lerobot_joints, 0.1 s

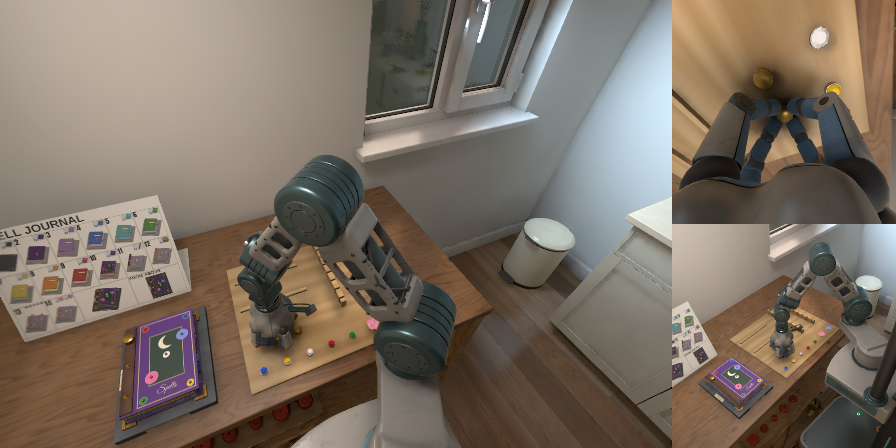R joints 25 -70 31 125 0 24 -68, 434 152 26, 0 0 -100, -38 92 0, 18, tips 0 -18 157, 19 0 157, 0 19 157, -17 0 157. Torso joints 578. Base. Camera 18 136 795, 69 -24 -69, -33 -94 0
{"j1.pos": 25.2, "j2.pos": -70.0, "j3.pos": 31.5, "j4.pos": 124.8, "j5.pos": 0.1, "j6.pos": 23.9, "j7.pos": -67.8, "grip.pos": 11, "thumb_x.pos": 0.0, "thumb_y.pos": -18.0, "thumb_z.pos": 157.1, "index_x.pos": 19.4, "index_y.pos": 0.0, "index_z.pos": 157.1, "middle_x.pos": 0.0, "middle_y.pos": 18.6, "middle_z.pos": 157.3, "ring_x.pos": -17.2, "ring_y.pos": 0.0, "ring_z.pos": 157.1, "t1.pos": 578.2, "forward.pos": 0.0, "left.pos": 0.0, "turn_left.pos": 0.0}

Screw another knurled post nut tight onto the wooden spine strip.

{"j1.pos": 25.1, "j2.pos": -70.1, "j3.pos": 30.6, "j4.pos": 124.9, "j5.pos": 0.1, "j6.pos": 24.6, "j7.pos": -67.9, "grip.pos": 2, "thumb_x.pos": 0.0, "thumb_y.pos": -13.4, "thumb_z.pos": 155.2, "index_x.pos": 12.1, "index_y.pos": 0.0, "index_z.pos": 154.0, "middle_x.pos": 0.0, "middle_y.pos": 11.6, "middle_z.pos": 154.3, "ring_x.pos": -10.1, "ring_y.pos": 0.0, "ring_z.pos": 153.3, "t1.pos": 578.2, "forward.pos": 0.0, "left.pos": 0.0, "turn_left.pos": 0.0}
